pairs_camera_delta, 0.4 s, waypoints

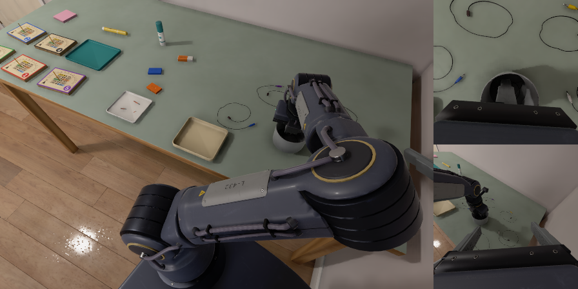R 378 -2 376, -6 -45 89, 93 -36 -11, 110. L 221 -45 714, 9 32 94, 94 29 -19, 0. Camera 604, 0 -55 -84

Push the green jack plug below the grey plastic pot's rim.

R: position x=+0 y=+0 z=+0 rotation rx=+0.0 ry=+0.1 rz=+0.0 | L: position x=-4 y=-18 z=-46 rotation rx=+4.0 ry=+6.6 rz=+6.6 grip=+18
